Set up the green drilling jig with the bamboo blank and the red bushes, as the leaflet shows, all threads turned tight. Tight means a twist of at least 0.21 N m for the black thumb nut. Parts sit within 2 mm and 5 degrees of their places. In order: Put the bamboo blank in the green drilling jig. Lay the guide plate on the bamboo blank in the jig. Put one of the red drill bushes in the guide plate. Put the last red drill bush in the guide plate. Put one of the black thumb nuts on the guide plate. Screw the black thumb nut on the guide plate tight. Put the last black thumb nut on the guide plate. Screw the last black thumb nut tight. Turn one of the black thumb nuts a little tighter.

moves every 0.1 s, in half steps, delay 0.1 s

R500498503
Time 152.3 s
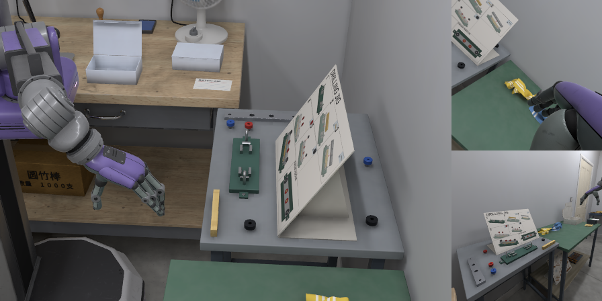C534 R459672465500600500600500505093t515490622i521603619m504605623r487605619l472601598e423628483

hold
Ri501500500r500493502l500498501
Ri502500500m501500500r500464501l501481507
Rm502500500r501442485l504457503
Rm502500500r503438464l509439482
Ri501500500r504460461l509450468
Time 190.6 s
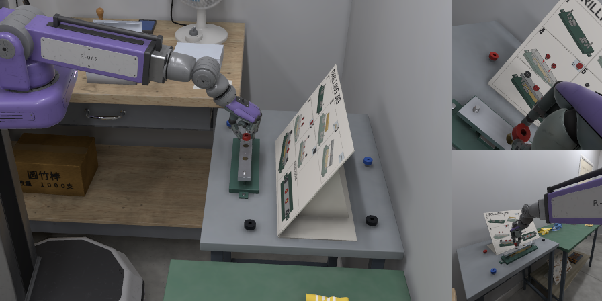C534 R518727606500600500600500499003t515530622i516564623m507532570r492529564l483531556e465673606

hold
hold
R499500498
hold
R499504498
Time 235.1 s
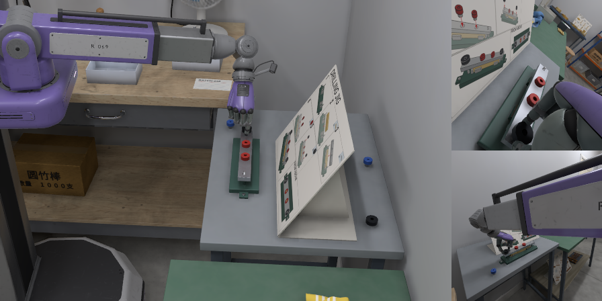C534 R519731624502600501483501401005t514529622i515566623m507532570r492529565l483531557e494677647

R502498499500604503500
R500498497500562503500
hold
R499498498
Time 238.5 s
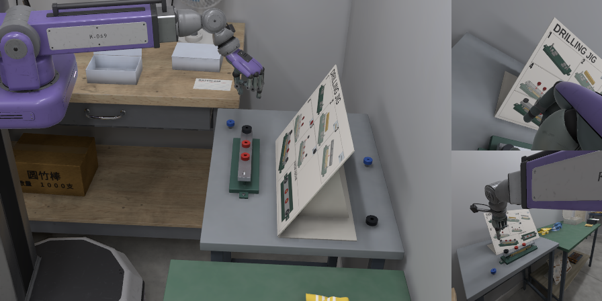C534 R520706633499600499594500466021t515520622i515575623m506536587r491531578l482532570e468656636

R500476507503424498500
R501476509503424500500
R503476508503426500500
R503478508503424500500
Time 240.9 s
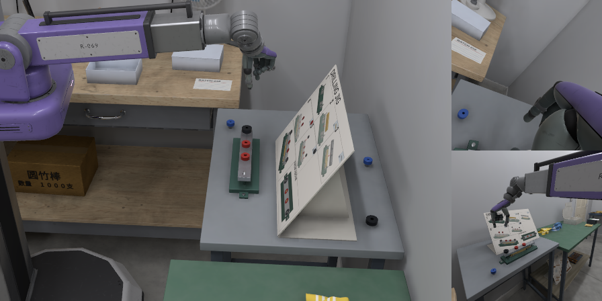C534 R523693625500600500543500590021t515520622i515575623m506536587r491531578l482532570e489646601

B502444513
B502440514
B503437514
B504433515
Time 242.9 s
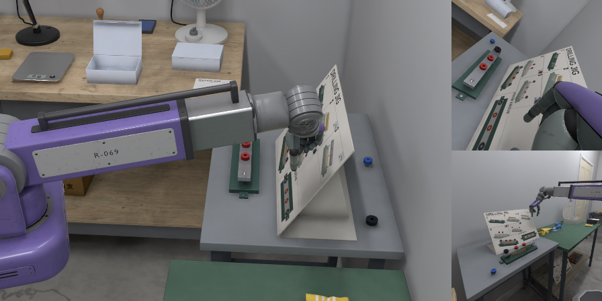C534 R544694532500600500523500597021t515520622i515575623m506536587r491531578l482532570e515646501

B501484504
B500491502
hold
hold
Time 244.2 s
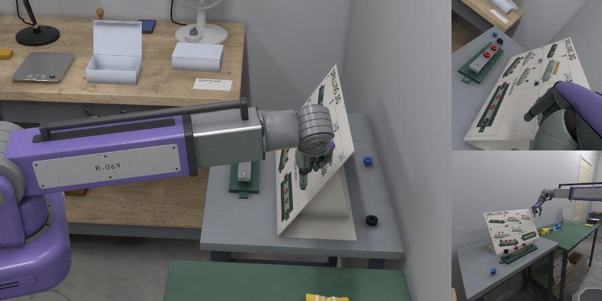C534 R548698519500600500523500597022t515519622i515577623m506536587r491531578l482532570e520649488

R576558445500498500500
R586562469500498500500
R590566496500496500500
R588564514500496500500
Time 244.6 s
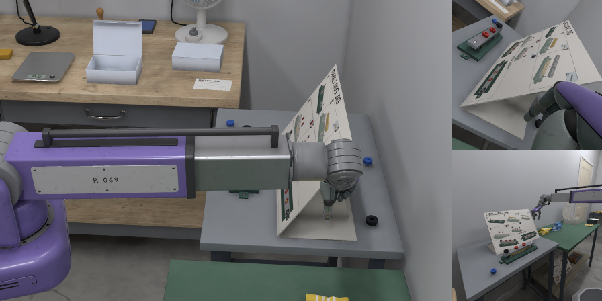C534 R562709507500600501521500598022t515519622i515577623m506536587r491531578l482532570e535659478

R584562534
R582558550500498497500
R574550568
R568544580
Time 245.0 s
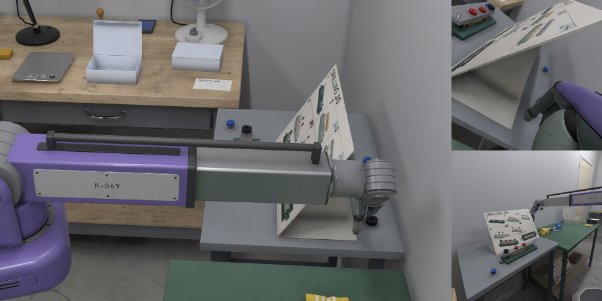C534 R579722512499600501519499598022t515519622i515577623m506536587r491531578l482532570e553670483

R553534587499504498500
R541530586499506498500
R528524578
R519522565500504497500
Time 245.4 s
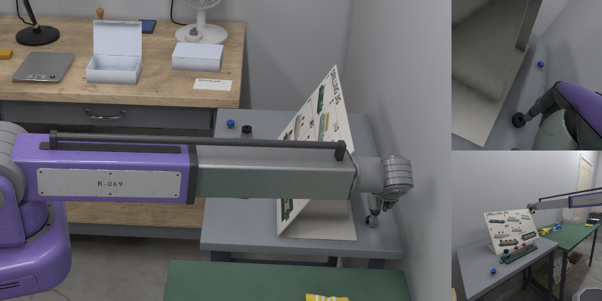C534 R592730528499600500520500598022t515519622i515577623m506536587r491531578l482532570e565677497

R510522546500504497500
R503524529
R501516512
hold
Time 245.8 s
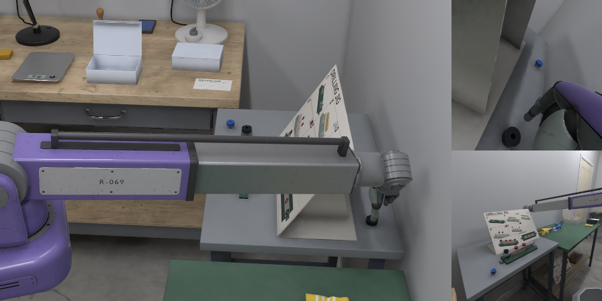C534 R595735538500600500522500598022t515519622i515577623m506536587r491531578l482532570e568681506

hold
hold
hold
R499508498
R500518500t501502500i500496500
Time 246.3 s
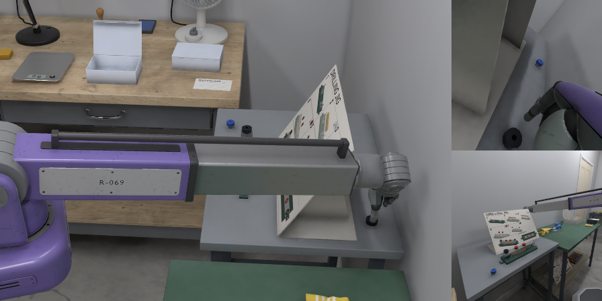C534 R595736539500600500522500597022t515519622i515577623m506536587r491531578l482532570e568682506

R500526500t501503500i500495500
R500526500t501509498i501489499m500499498r500499497l501500499
R499522498t500501500i500499500m499500500r500500499l500500501
R499516498l500500501
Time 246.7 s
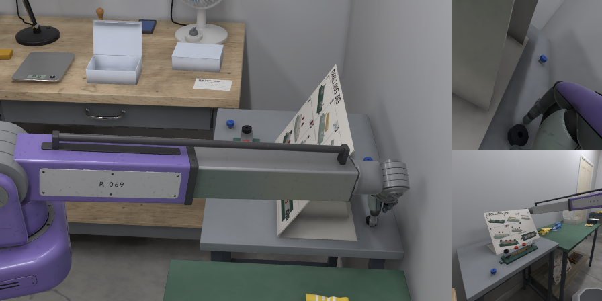C534 R595742539500600500522500597013t516524621i516569623m506536586r492531578l482532570e568686506

R499508498t499497501i499505500m500501501
Ri499502500
hold
Rt500504500i500496500
Rt500506500i500494500
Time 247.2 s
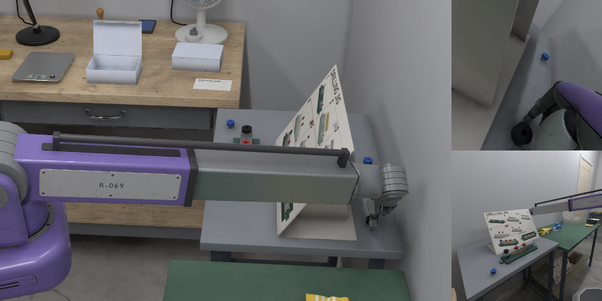C534 R595743539500600500522500597018t515522622i515573623m506537587r492532578l482532570e568689506

Ri500494500
Rt500505500i500494500
Rt500503499
Rt501510497i502489498m500499497r500499497l501500498
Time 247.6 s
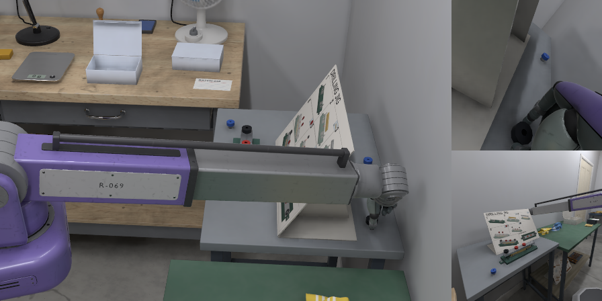C534 R595743539500600500522500597011t515526622i515568623m506537587r492532578l482532570e568689506

Rt502517494i503483496m500498496r500499496l502499496
Rt502519494i503482496m500498496r500499496
Ri502482496m500498496r500499496l502499496
Rm500498496r500499496l502499496
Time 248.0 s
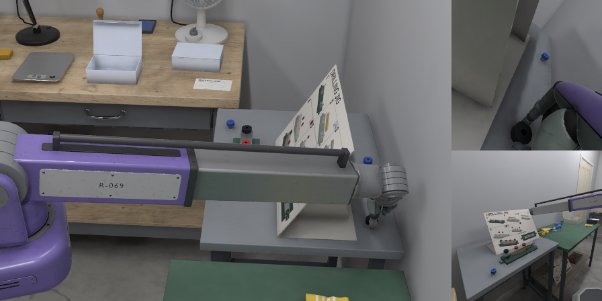C534 R595743539500600500522500597008t515527622i516566623m506535583r492531575l483531567e568689506

Rm500499496r500499496
Rm500499496r500499496l501499496
Rm500499496r500499496l501500497
R499494498t503518494m500499496r500499496l500500497
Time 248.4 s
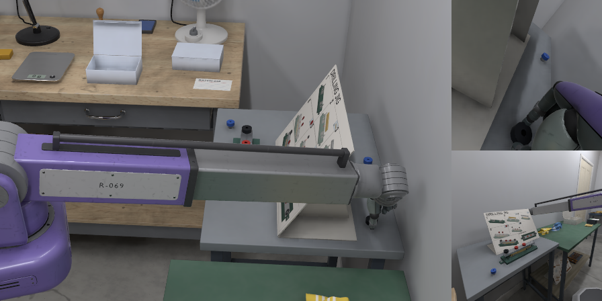C534 R595743539500600500522500597007t514527622i515565623m506533578r492529571l484530562e568689506

R498480497m501499496r500499496l500500498
R497464492m501499496r500499496l500500498
R494460467501496502500i503484496m500499496r500500496l500501498
R488466438501492502500
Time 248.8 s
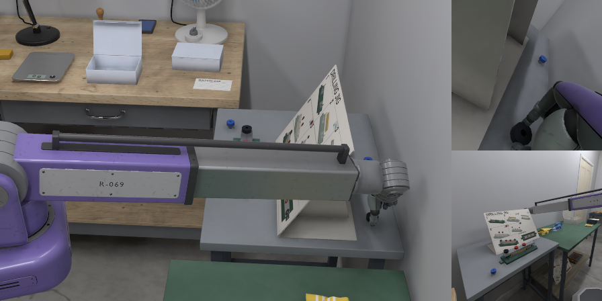C534 R595739538500600500522500598007t515527622i515565623m507532573r492528567l483530558e568686506

R475484412501490502500t502519493m500500497r500500497
R459500402501492502500
R440502403501494502500
R422494413t503517494m500501499r500501498l501500500
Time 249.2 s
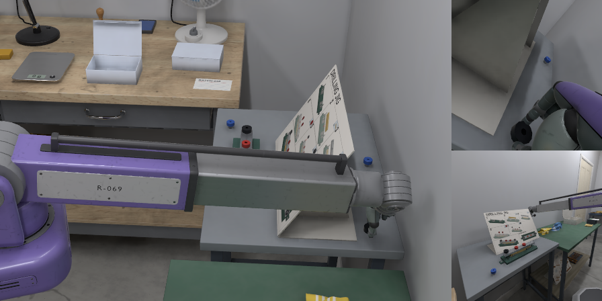C534 R589737521499600501517499599006t514528621i516566623m507532570r492528565l483531557e565683493

R408482430500502500500
R400474448500506500500
R395466461498508501500
R392460475498508501500
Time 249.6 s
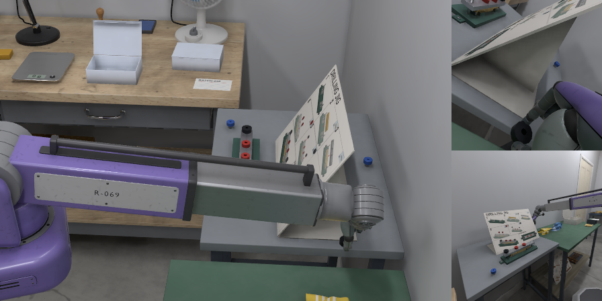C534 R571734509500600502518498598007t514528621i516566623m507533570r493529564l483531556e547681480

R390458489498510501500
R387458503500510500500t504517495i501482496r499500499
R390464523500510500500
R398470542498510501500
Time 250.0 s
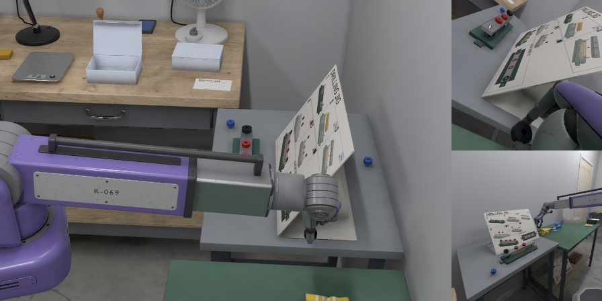C534 R549726508501600501525499597007t515528622i515566623m507533570r492529564l483531556e524674478

R409478566498508501500
R423486583500506503500t503519494i502485497
R438494597501504502500
R450496603
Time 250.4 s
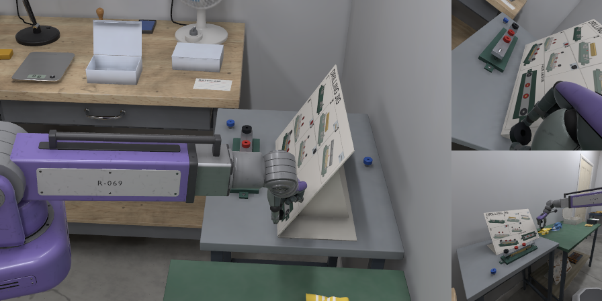C534 R533722522500600500530500595007t516526622i515564623m507533570r492529564l483531556e505670488

R456496609500502500500
R462494610
R463494608503502500500
R466492604503504500500
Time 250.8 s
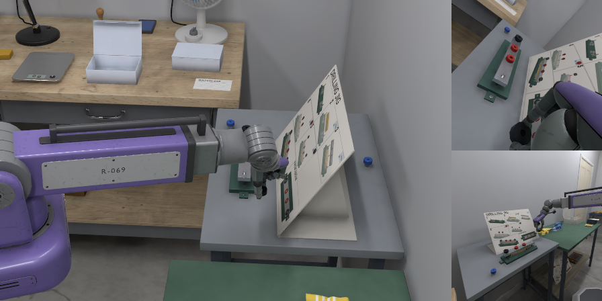C534 R525722544500600499531501595007t517526622i515564623m507533570r492529564l483531556e497669506

R468492598
R471494591t501520493
R474500579
R478506566502502499500
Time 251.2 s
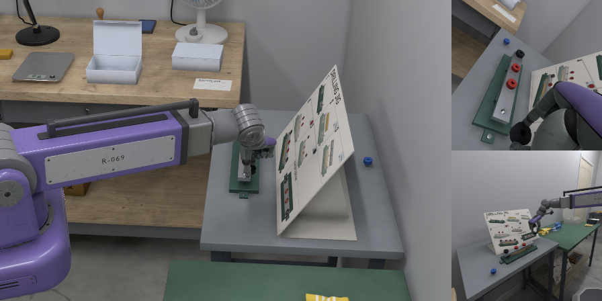C534 R519721563500600499533501594007t516526622i515564623m507533570r492529564l483531556e492668522

R484514550
R488520535
R494524519
R497520507
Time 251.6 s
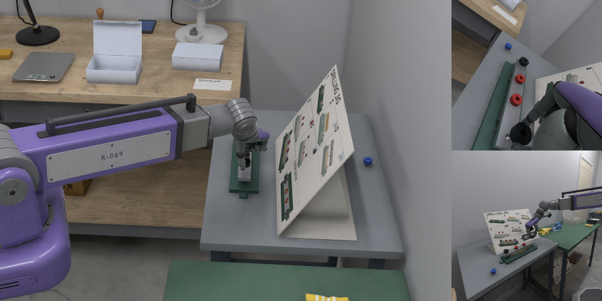C534 R516724573500600499534500594007t515526622i515564623m507533570r492529564l483531556e489671532

R497512500
hold
hold
hold
hold
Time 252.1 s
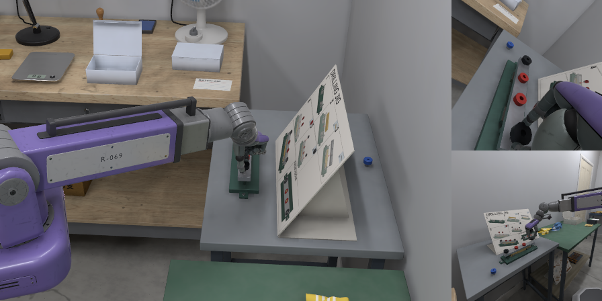C534 R516727574500600500534500594007t515526622i515564623m507533570r492529564l483531556e489673532

R502498499501498502500
R502500499501484502500
R502502499500470500500
R502502499500460500500
R500502497500458500500
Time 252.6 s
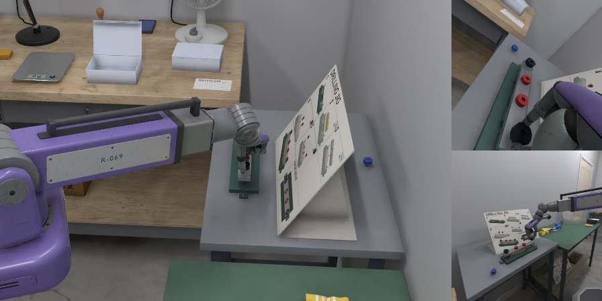C534 R516727574500600500524500597007t515526622i515564623m507533570r492529564l483531556e492674532

R500502497500456500500
R500502497500458500500
R499502498501458502500
R499502498501458502500
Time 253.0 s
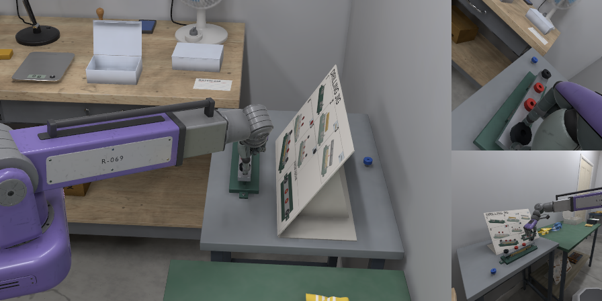C534 R516728574500600500495500600007t515526622i515564623m507533570r492529564l483531556e500674533

R499502498500458500500
R500502497500458500500
R500502497500458500500
R500502497498458501500
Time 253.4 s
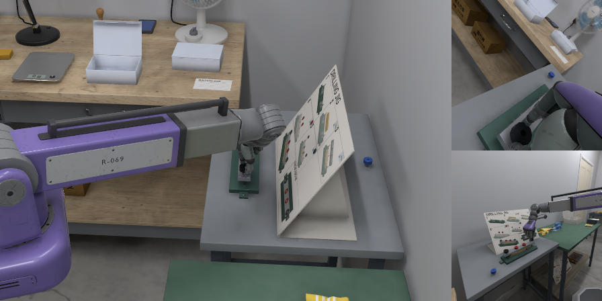C534 R516729574500600500467500594007t515526622i515564623m507533570r492529564l483531556e507675536

R499502498498460501500
R499502498500462500500
R498502497500474500500
hold
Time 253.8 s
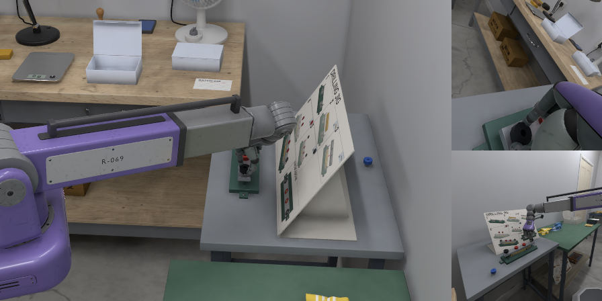C534 R516730574500600500442500582007t515526622i515565623m507533570r492529564l483531556e514676541

R500500497
hold
hold
R500498497500544500500
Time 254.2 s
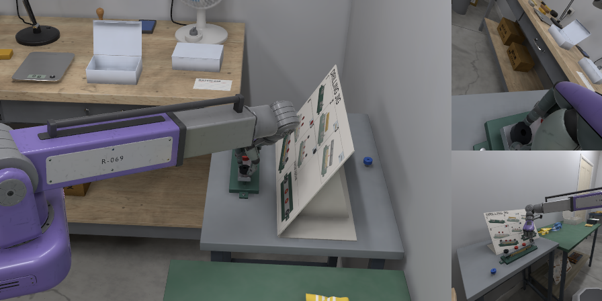C534 R516730574500600500438500578007t515527622i515565623m507533570r492529564l483531556e515677542

R500498497500588500500
R499498496500614500500
R500498497502618499500
R499498496502620499500
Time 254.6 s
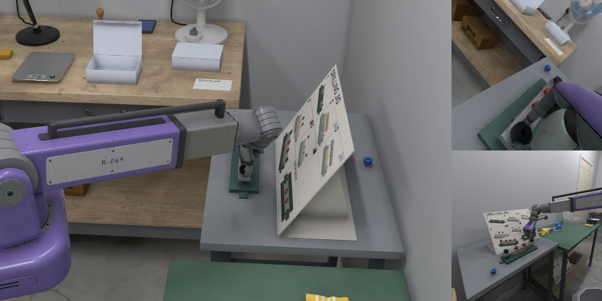C534 R516730574499600499490501599007t514527622i515565623m507533570r492529564l483531556e505676535

R499498496500616497500
R499498496500614497500
R499498496500610497500
R499498498500608497500
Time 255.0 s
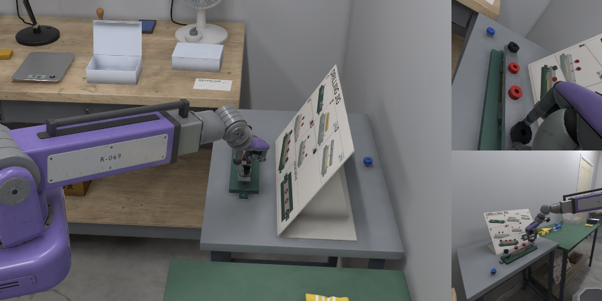C534 R517730573499600500563501578007t515527622i515565623m507533570r492529564l483531556e485676534

R499498498500606497500
R499498498500610497500
R499498498499614498500
R500498497498618497500
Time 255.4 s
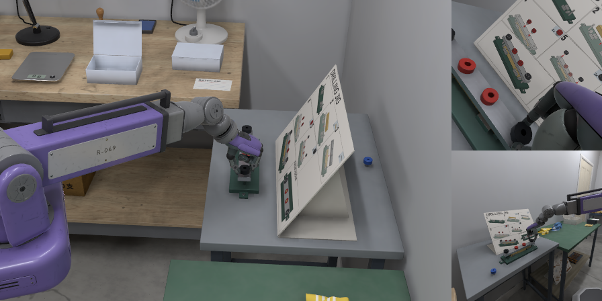C534 R516731573499600501599501515007t514527622i515565623m507533570r492529564l483531556e473676545

R500498497498616497500t505518494
R499498498497618500500
R499498498498618501500
R500498500498620501500
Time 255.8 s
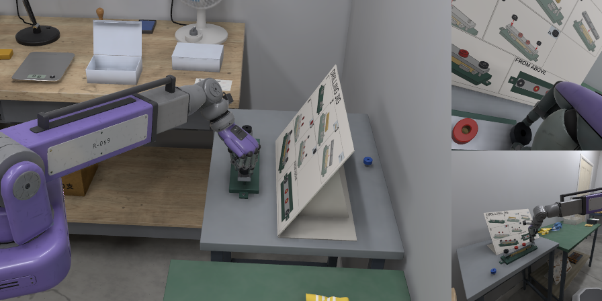C534 R516730573500600501580501441007t515526622i515564622m507533570r492529564l483531556e474676564

R500498500498618501500
R500498500498618501500
R500498500498618501500t505520493
R500498500497590502500
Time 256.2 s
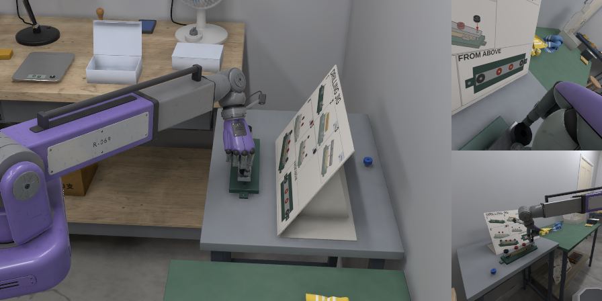C534 R516731573501600501514501401007t514526622i515564622m507533570r492529564l483531556e489677579

R502496499497548502500
hold
R502498499
hold
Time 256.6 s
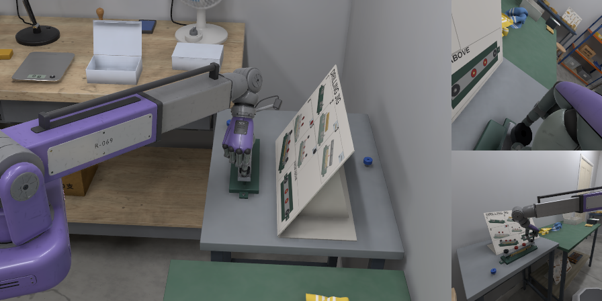C534 R516730573501600499483499401007t514527622i515564622m507533570r492529564l483531556e500677583

Rt504514496i501490498
R502496499t501504499i500497499r500500499l500500501
Rt500499500i500501500r500500499l500500499
R502494499r499500500l501500500
Rt500499500r499500500l501500500
R498498501i500501500r500500501
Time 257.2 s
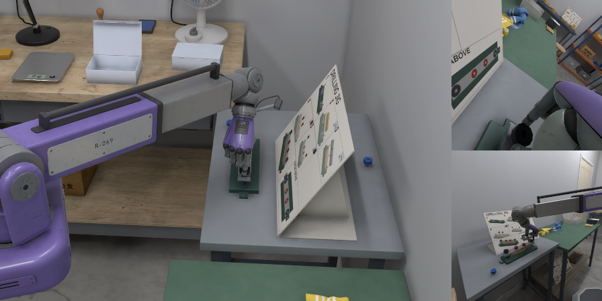C534 R516730573500600499483499401009t514525622i515566623m507533570r492529564l483531556e500677583

R498500501501490502500t501497500i500503500r501500500
R498500501503450500500t501494500i500509500m500500503r500500503l500500505
R499500498502410499500t501492500i500512500m499501510
R498498497499386498500t501495500i500510499m500501507r499502509l499501510
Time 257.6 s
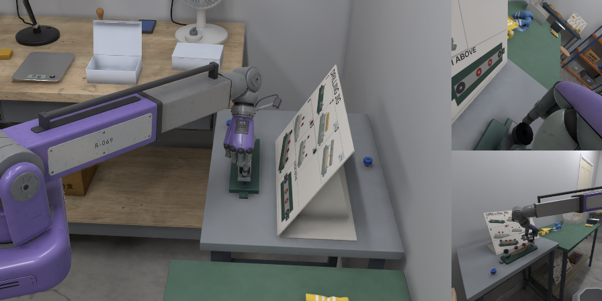C534 R516730574500600500495500400014t514522622i515570623m507533570r492529565l483531557e497677583

R498496497499380498500t501498500i500503499m499502510l500501506
R498496497500378500500i500499500m500502506r500501505l500500506
R498498497502380499500t500501500m500503505r500501503l500500505
R498498497502380499500m500501503r500501503
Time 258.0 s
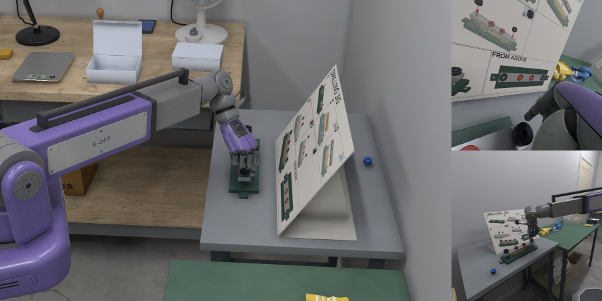C534 R516730574499600500567500426023t515518622i515578623m506534582r492530574l482531565e479676572

R498498497503380498500m500501503r499501503l500502504
R499496496503380498500l500501502
R498496497503382498500m500501502r500500501
R500496497503386498500l500501501
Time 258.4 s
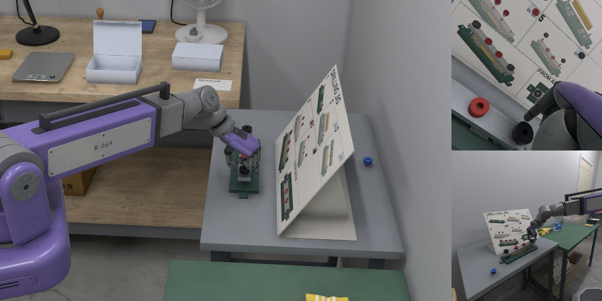C534 R516731574499600500600501498023t515519622i515577623m507536585r491531578l482532570e472676552

R500498497503392498500
R502498496502394499500
R502496496503394500500
R503496498503388500500
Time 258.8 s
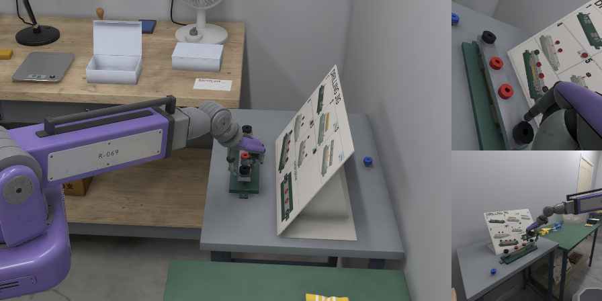C534 R516731573500600498574501567023t515519622i515577623m507537586r492531578l481532570e478676537

R502496499504384502500l501500500
R502496499504380502500
R500496497504380502500t500499500i500503500
R500498497502378503500t500503500
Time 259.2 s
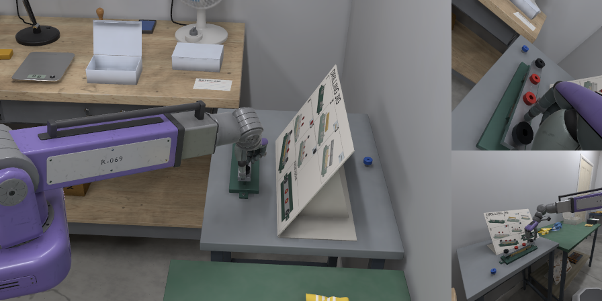C534 R516731574501600499507501600023t515519622i515577623m507537586r492531578l482532570e496676533

R500498497500378503500t500504500i500502500
R502498499500378503500i500501500
R502496499500380503500t500504500
R500496497500380503500t500503500
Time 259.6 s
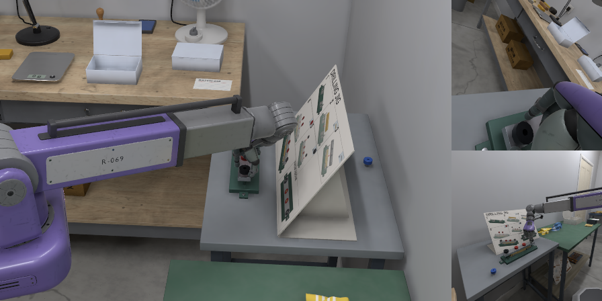C534 R516731573501600500432501573022t515522622i515579623m507537586r492531578l482532570e515677543

R499498498500380503500t500503500
R499498498498408504500t500503500i500505499
R500496500497452502500t500503500
Rt500503500i500504500
